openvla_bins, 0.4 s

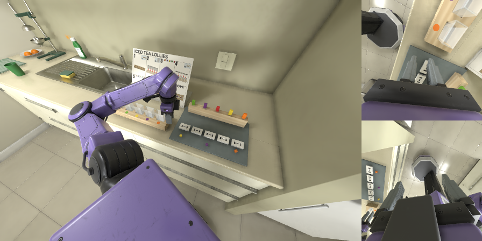R 361 200 154, 0 64 77, 15 76 -63, 94. L -53 -9 592, -1 64 77, 14 -76 64, 26. Head 46 50. Camera 566, 0 -64 -77

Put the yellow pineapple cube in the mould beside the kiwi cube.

128 128 128 128 128 128 255 152 164 148 129 124 122 72 128 128
